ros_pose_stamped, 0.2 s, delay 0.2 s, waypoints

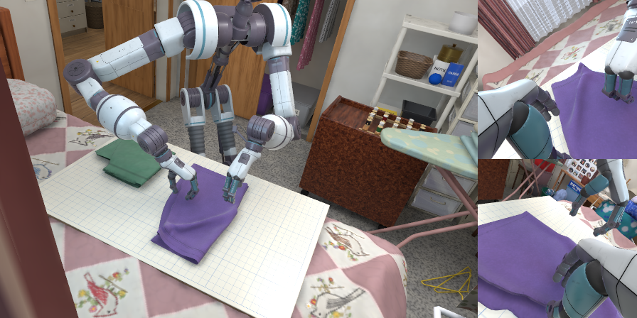R 489 -393 63, 0 0 -100, 69 72 0, 36, tips 22 30 153, 30 86 154, 6 86 154. L 628 -245 139, -1 1 -100, -60 80 1, 75, tips 21 -10 153, 30 -106 154, 5 -106 154. Base. Camera 1452 -826 978, -67 47 -57, 48 86 14
right_pose: {position: {x: 0.4886, y: -0.3932, z: 0.0629}, orientation: {x: -0.372, y: -0.928, z: 0.000, w: 0.001}}
right_gripper: {position: 0.0358}
right_thumb: {thumb_x: 0.0216, thumb_y: 0.0300, thumb_z: 0.1528}
right_index: {index_x: 0.0298, index_y: 0.0862, index_z: 0.1544}
right_middle: {middle_x: 0.0059, middle_y: 0.0862, middle_z: 0.1545}
left_pose: {position: {x: 0.6278, y: -0.2453, z: 0.1395}, orientation: {x: 0.317, y: -0.948, z: -0.005, w: 0.002}}
left_gripper: {position: 0.0749}
left_thumb: {thumb_x: 0.0208, thumb_y: -0.0103, thumb_z: 0.1529}
left_index: {index_x: 0.0302, index_y: -0.1055, index_z: 0.1545}
left_middle: {middle_x: 0.0054, middle_y: -0.1057, middle_z: 0.1542}
base: {forward: 0.0000, left: 0.0000, turn_left: 0.000}

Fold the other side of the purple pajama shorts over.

right_pose: {position: {x: 0.4873, y: -0.3927, z: 0.0427}, orientation: {x: -0.375, y: -0.927, z: -0.004, w: -0.002}}
right_gripper: {position: 0.0356}
right_thumb: {thumb_x: 0.0218, thumb_y: 0.0298, thumb_z: 0.1528}
right_index: {index_x: 0.0297, index_y: 0.0865, index_z: 0.1544}
right_middle: {middle_x: 0.0059, middle_y: 0.0855, middle_z: 0.1543}
left_pose: {position: {x: 0.6276, y: -0.2455, z: 0.1397}, orientation: {x: 0.315, y: -0.949, z: -0.008, w: -0.004}}
left_gripper: {position: 0.0752}
left_thumb: {thumb_x: 0.0209, thumb_y: -0.0101, thumb_z: 0.1529}
left_index: {index_x: 0.0301, index_y: -0.1053, index_z: 0.1545}
left_middle: {middle_x: 0.0054, middle_y: -0.1058, middle_z: 0.1543}
base: {forward: 0.0001, left: 0.0000, turn_left: 0.000}
